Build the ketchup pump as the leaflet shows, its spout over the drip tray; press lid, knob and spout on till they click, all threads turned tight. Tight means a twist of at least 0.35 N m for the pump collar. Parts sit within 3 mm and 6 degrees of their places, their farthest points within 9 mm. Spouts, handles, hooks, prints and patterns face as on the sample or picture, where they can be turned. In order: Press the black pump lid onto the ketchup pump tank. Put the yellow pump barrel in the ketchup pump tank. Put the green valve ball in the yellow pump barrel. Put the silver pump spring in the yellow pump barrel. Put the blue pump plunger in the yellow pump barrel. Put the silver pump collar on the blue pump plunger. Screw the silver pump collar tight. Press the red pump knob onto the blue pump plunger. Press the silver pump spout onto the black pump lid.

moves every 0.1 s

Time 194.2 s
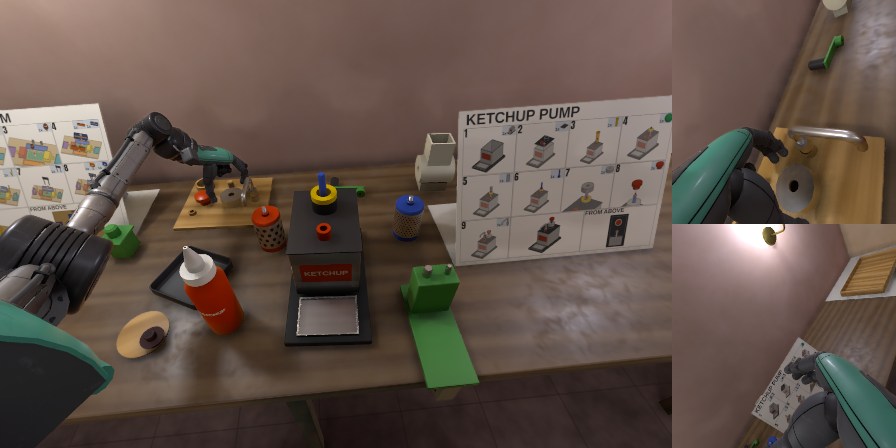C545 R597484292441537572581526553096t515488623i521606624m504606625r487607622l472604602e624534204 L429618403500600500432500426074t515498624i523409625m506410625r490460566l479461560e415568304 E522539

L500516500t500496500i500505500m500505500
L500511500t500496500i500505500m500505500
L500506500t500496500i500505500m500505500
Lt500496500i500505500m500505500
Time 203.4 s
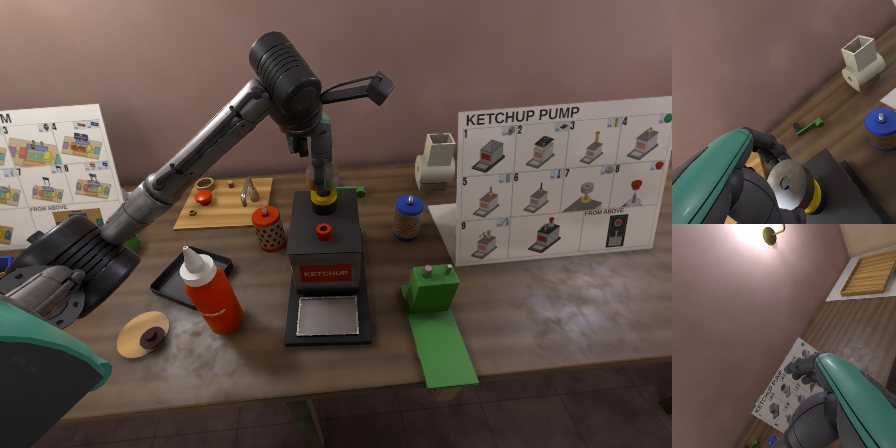C545 R597484292441537572581526553096t515488623i521606624m504606625r487607622l472604602e624534204 L492577359503600499497499400050t515488625i524422625m506422625r490458556l478458551e420570306 E522539

hold
L499502499
L500501499
L502500499
hold
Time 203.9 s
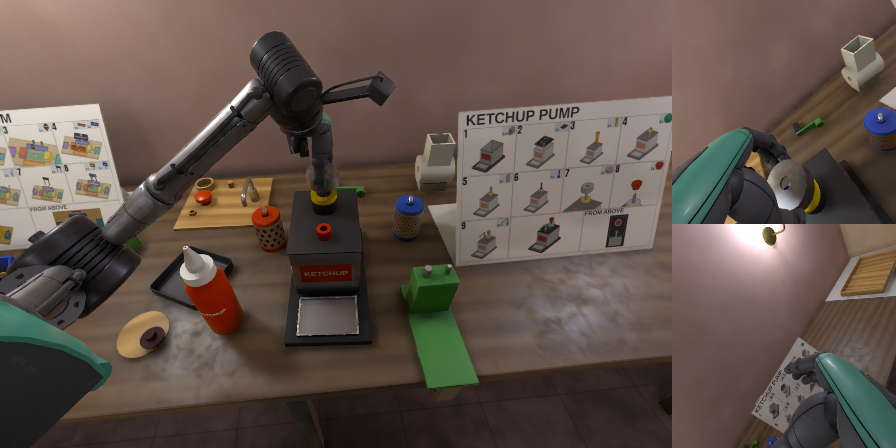C545 R597484292441537572581526553096t515488623i521606624m504606625r487607622l472604602e624534204 L492577358502600499497499400050t514488624i524422625m506422625r490458556l478458551e421570306 E522539

L501499499t503476496m500512497
hold
hold
L500501499
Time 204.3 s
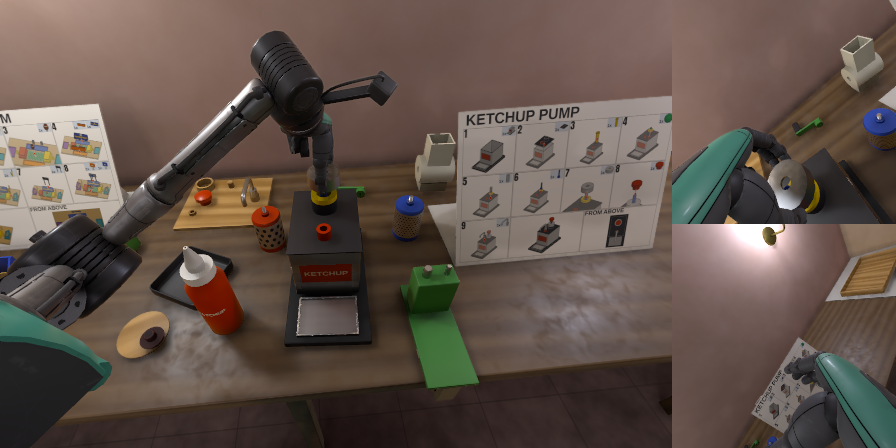C545 R597484292441537572581526553096t515488623i521606624m504606625r487607622l472604602e624534204 L492577358502600499497499400051t515488625i524422625m506423625r490458556l478458551e421570306 E522539

hold
L500502500
hold
L500501499
L499500499
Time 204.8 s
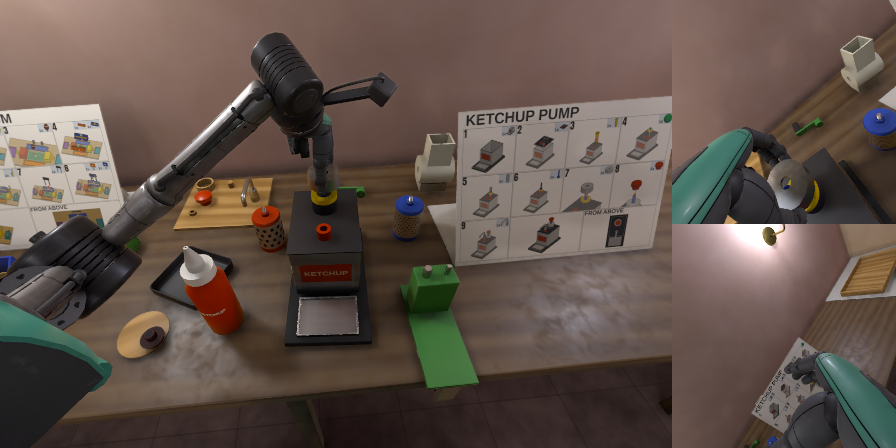C545 R597484292441537572581526553096t515488623i521606624m504606625r487607622l472604602e624534204 L492577358502600499497499400050t515488625i524422625m506423625r490458556l478458551e421571306 E522539

L499500500
hold
L500501500
L500502500
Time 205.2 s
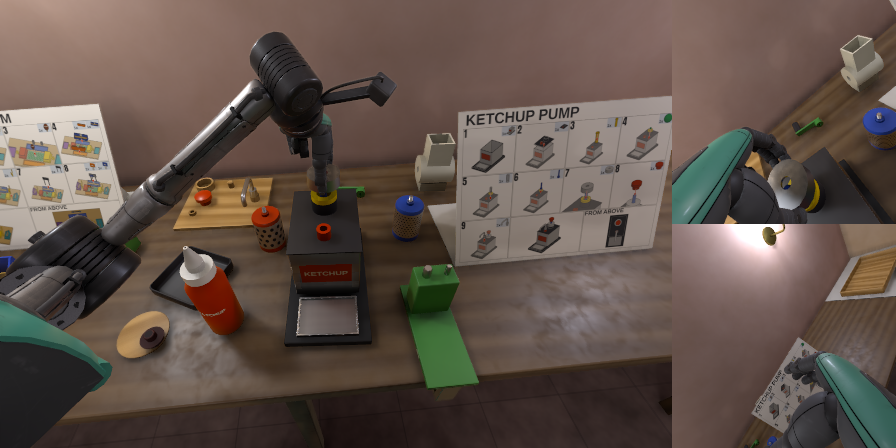C545 R597484292441537572581526553096t515488623i521606624m504606625r487607622l472604602e624534204 L492577358502600499497499400050t516488625i524422625m506423625r490458556l478458551e421571306 E522539

hold
L500502500
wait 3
Lt500475496
L499501500
L499500499
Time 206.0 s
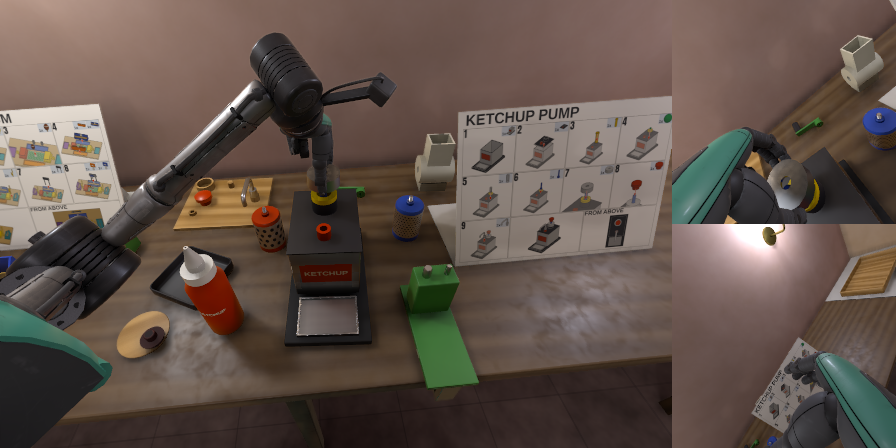C545 R597484292441537572581526553096t515488623i521606624m504606625r487607622l472604602e624534204 L492577358503600499497499400050t515488625i524422625m506423625r490458556l478458551e420571306 E522539

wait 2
L500501500
L500502500
hold
L499501500
L498500500
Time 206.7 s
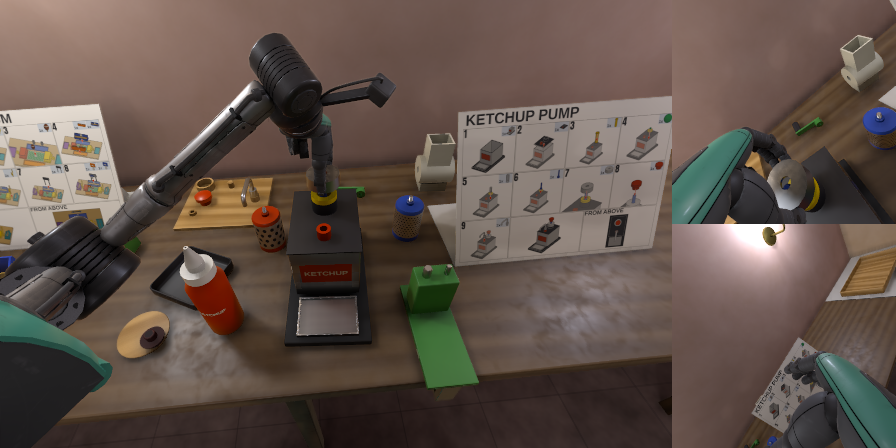C545 R597484292441537572581526553096t515488623i521606624m504606625r487607622l472604602e624534204 L492577358503600499497499400050t515488625i524422625m506423625r490458556l478458551e420571306 E522539

hold
L499501500
L500502500
hold
L500502501
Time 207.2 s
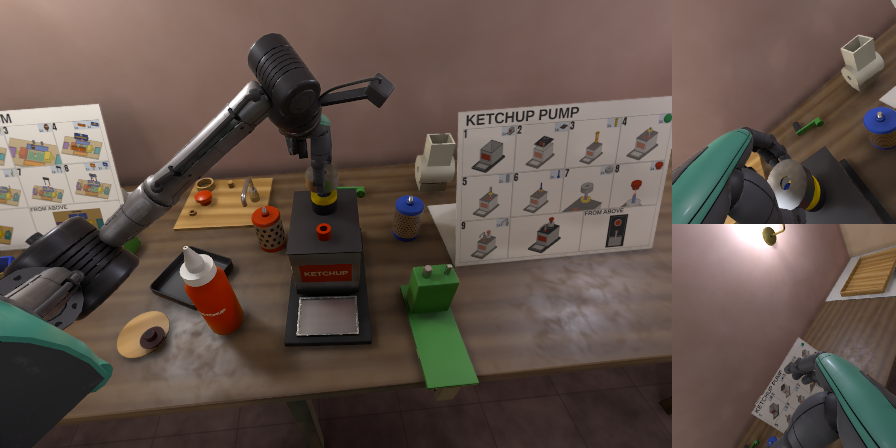C545 R597484292441537572581526553096t515488623i521606624m504606625r487607622l472604602e624534204 L491577358503600499497499400050t515488625i524422625m506423625r490458556l478458551e420571306 E522539

L499501502
L499501500
hold
hold
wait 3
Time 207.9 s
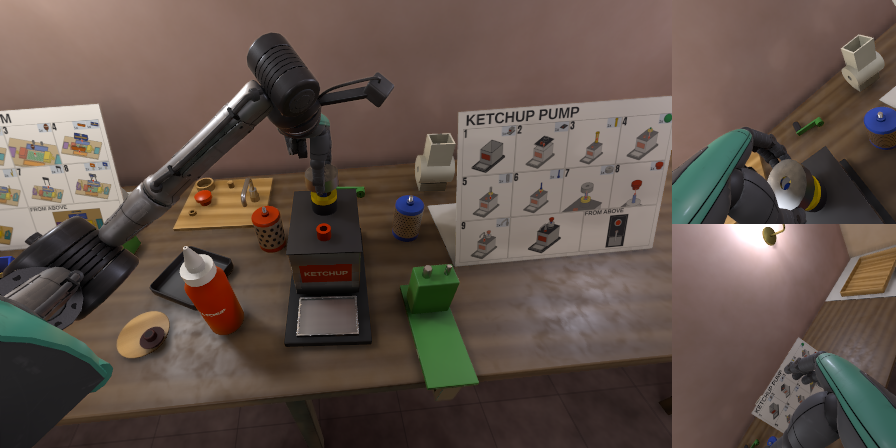C545 R597484292441537572581526553096t515488623i521606624m504606625r487607622l472604602e624534204 L491577358503600499497499400050t515488625i524422625m506423625r490458556l478458551e420571305 E522539

L499499502
L500500503
L500499502
L501498501
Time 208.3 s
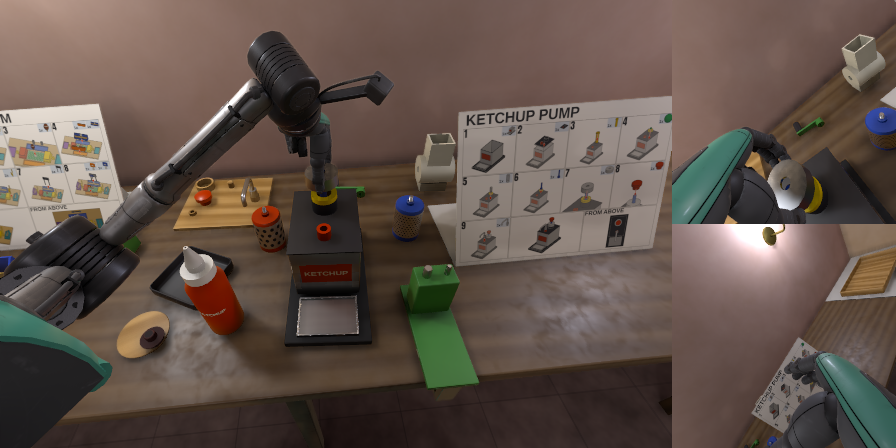C545 R597484292441537572581526553096t515488623i521606624m504606625r487607622l472604602e624534204 L491577358502600499497499400050t515488625i524422625m506423625r490458556l478458551e420571306 E522539

L502499500
L501501500
L500502500
hold
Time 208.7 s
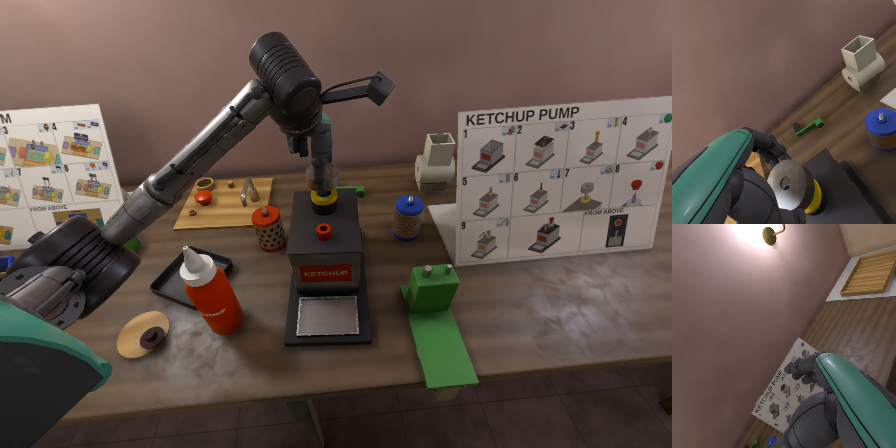C545 R597484292441537572581526553096t515488623i521606624m504606625r487607622l472604602e624534204 L492577359503600499497499400050t515488625i524422625m506423625r490458556l478458551e420571306 E522539

L499502499
L499502500t503476496
L500500501
L501500500
hold
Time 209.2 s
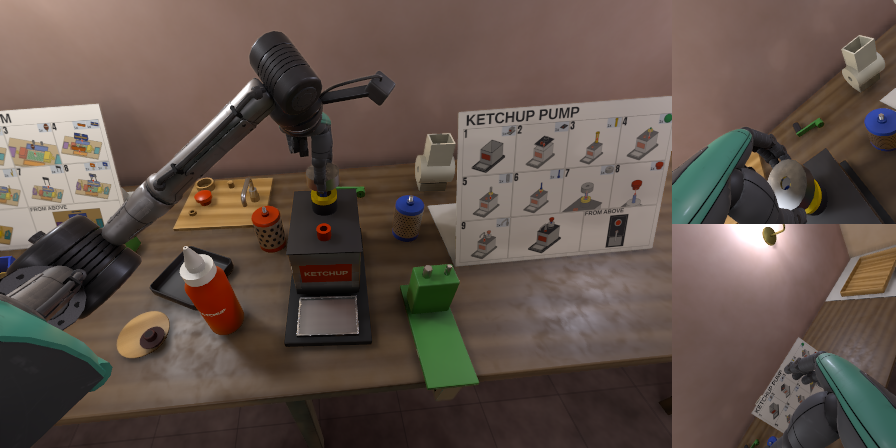C545 R597484292441537572581526553096t515488623i521606624m504606625r487607622l472604602e624534204 L492577359503600499497499400050t515488625i524422625m506423625r490458556l478458551e421571306 E522539

L502499499
L502499499
L502499499
L501498499
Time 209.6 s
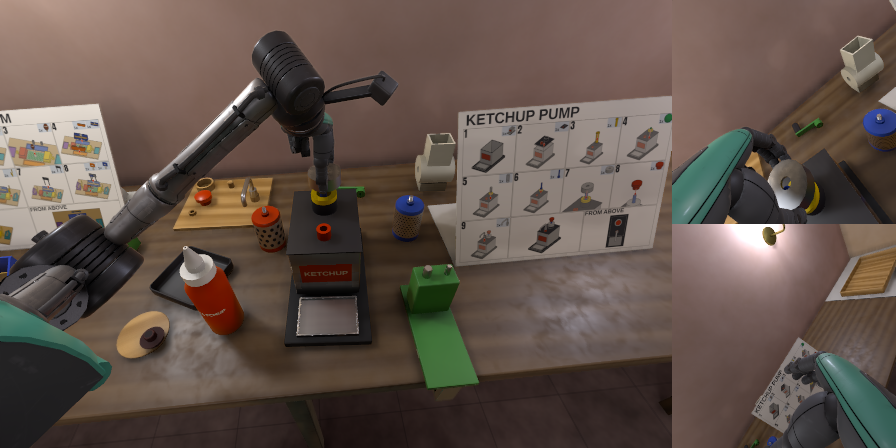C545 R597484292441537572581526553096t515488623i521606624m504606625r487607622l472604602e624534204 L493577358502600499497499400051t516488625i524422625m506423625r490458556l478458551e421571306 E522539

hold
L500500499
L500502499
L500502500
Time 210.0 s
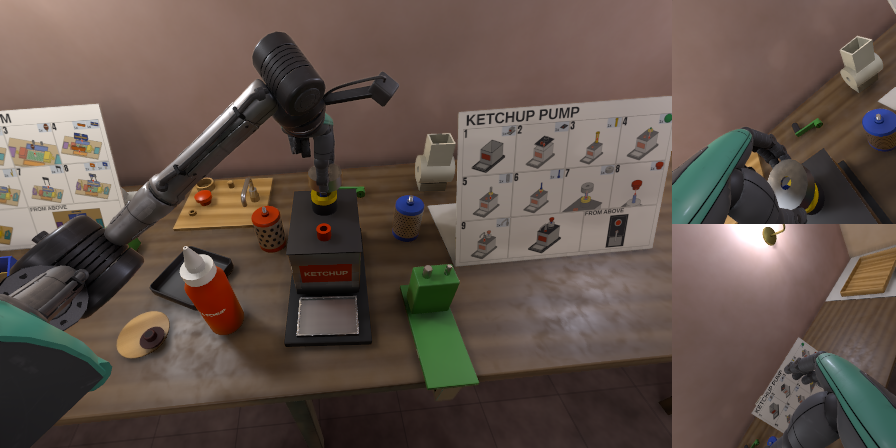C545 R597484292441537572581526553096t515488623i521606624m504606625r487607622l472604602e624534204 L493577358503600499497499400050t516488625i524422625m506423625r490458556l478458551e421571306 E522539

L500502500
L499502500t501475496
hold
L499500500
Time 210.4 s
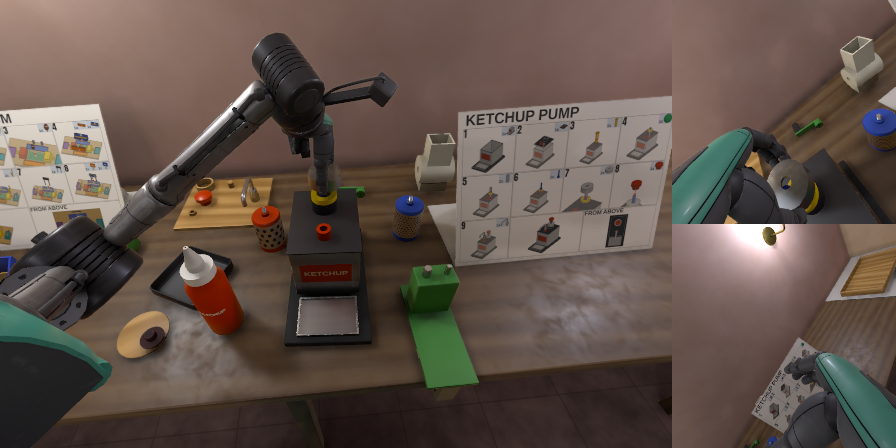C545 R597484292441537572581526553096t515488623i521606624m504606625r487607622l472604602e624534204 L492577358503600499497499400050t516488625i524422625m506423625r490458556l478458551e421571306 E522539

L499500499
L500500498
L499499498
hold
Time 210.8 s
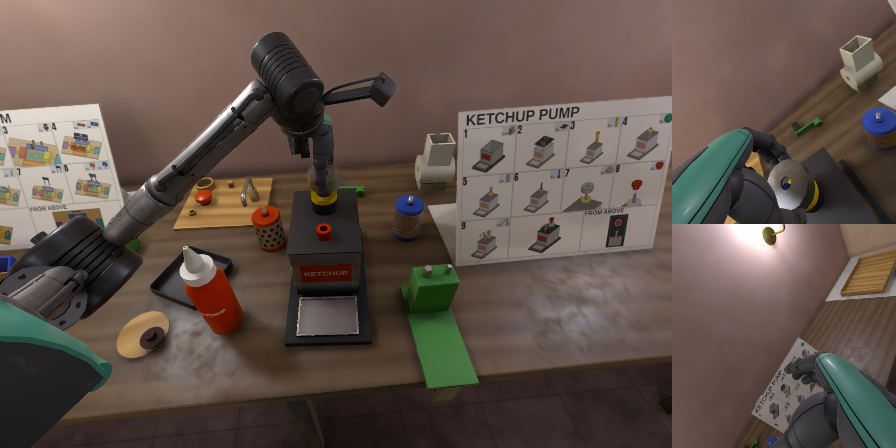C545 R597484292441537572581526553096t515488623i521606624m504606625r487607622l472604602e624534204 L492577357502600499497499400050t515488625i524422625m506423625r490458556l478458551e421571306 E522539

L499498499
L499498499
hold
L500500499
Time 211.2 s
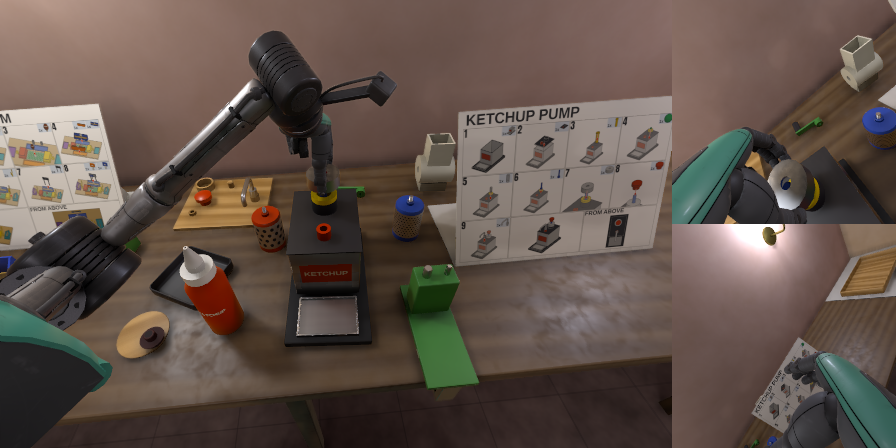C545 R597484292441537572581526553096t515488623i521606624m504606625r487607622l472604602e624534204 L492577357502600499497499400050t515488625i524422625m506423625r490458556l478458551e421571306 E522539

L500501499
L500502500
L500502500
L500503500
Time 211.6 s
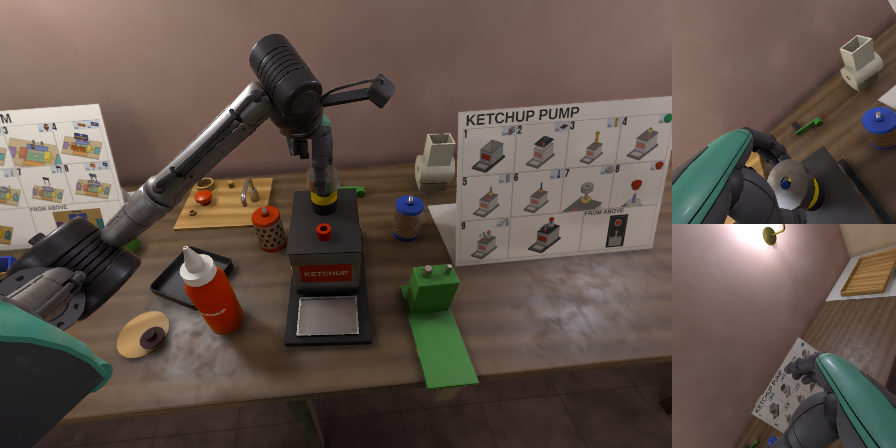C545 R597484292441537572581526553096t515488623i521606624m504606625r487607622l472604602e624534204 L492577357503600499497499400050t515488625i524422625m506423625r490458556l478458551e420571306 E522539

Lt500475496
L500502501
L499500501
L499500499
